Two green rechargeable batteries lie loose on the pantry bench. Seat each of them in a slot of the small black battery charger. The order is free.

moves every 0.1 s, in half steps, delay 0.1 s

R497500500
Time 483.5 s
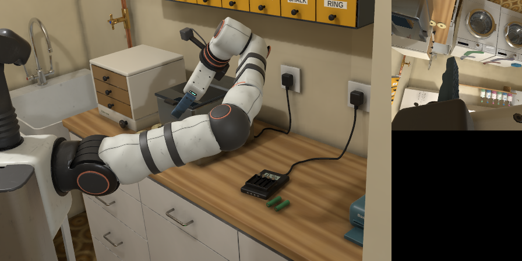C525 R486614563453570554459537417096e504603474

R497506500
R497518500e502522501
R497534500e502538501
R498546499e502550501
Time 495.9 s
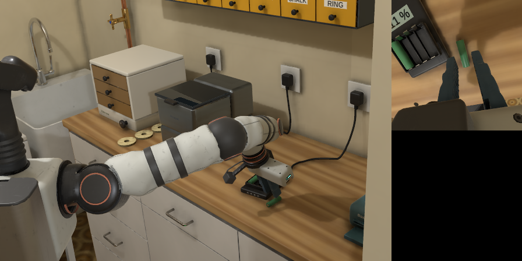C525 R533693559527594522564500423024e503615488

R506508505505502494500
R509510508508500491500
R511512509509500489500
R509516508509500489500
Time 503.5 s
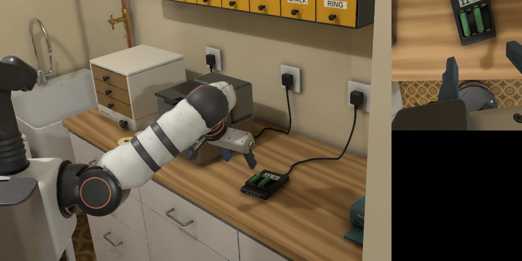C525 R508672572528589536578500437070e495599491

hold
hold
hold
hold
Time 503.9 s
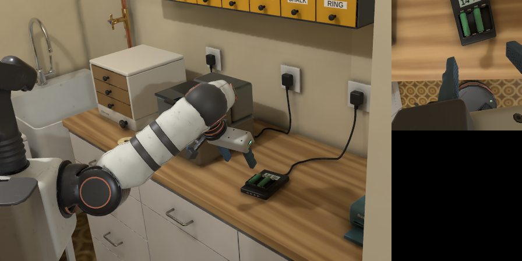C525 R508672572529589535578500437070e495598492

hold
hold
hold
hold
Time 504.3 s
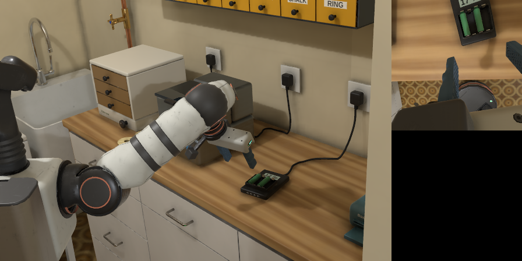C525 R508672572529589535578500437070e495598492

hold
hold
hold
hold
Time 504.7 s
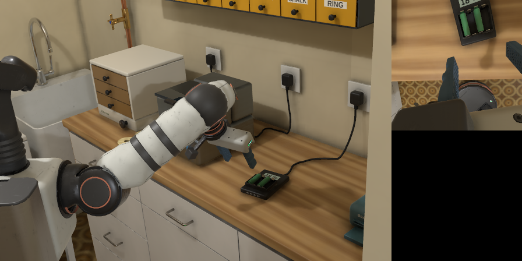C525 R508672572529589535578500437070e495598492

done
